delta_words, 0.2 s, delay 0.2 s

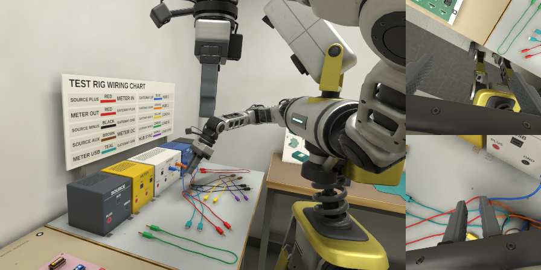R -33 327 891, -45 87 -19, -39 0 92, 19. L 12 30 394, 0 100 0, 7 0 100, 110. Base. Camera 453, 1 20 98, 100 -6 0

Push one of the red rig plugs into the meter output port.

R right 38 down 3 near 52 ccw 29 L right 0
